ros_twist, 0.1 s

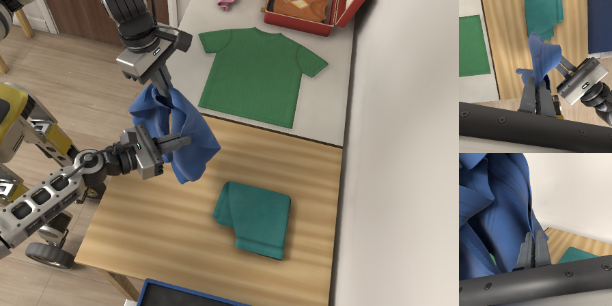R 581 -21 1126, 74 66 -14, 67 -74 6, 3. L 532 20 1235, 26 0 -97, -32 -94 -8, 4. Base. Camera 729 -440 1836, -5 50 -86, 97 23 8

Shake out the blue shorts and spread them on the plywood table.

right_twist: {linear: {x: -0.040, y: -0.050, z: 0.021}, angular: {x: -0.29, y: 0.00, z: -0.56}}
right_gripper: {position: 0.000}
left_twist: {linear: {x: -0.011, y: 0.027, z: -0.014}, angular: {x: 0.12, y: 0.04, z: -0.54}}
left_gripper: {position: 0.000}
cmd_vel: {linear: {x: 0.000, y: 0.000}, angular: {z: 0.00}}
